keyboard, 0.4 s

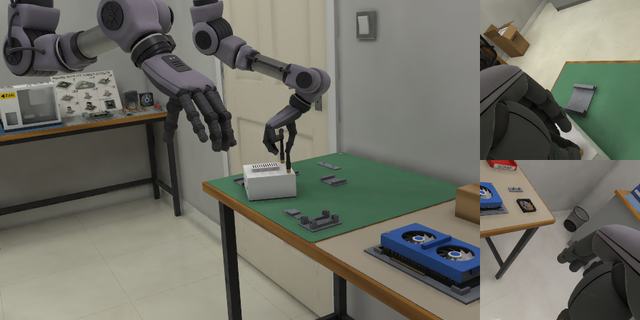R -81 172 784, 0 100 0, 85 0 -53, 96, tips 15 -12 123, 26 105 124, 5 106 125, -16 106 122, -40 102 103. L 97 365 1435, 0 100 0, 98 0 -20, 18, tips 18 -30 124, 22 -63 126, 5 -63 125, -12 -42 58, -27 -39 53. Base. Camera 475, -2 26 96, 100 7 0

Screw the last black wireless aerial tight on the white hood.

L> a4 r59 s1 q16 z9 thumb -1 -2 0 ring 0 1 4 little 0 0 4
